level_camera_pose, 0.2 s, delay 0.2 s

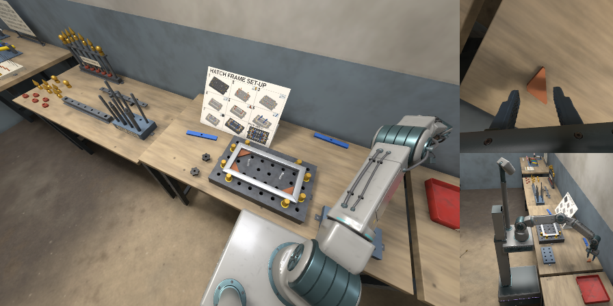R 734 682 416, 0 100 0, -98 0 -21, 45. Base. Head 26 56. Camera 725, 0 83 56, 100 0 0
R684670354500600500402500479045 B500500500 E500500

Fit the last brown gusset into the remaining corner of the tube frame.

R684678354
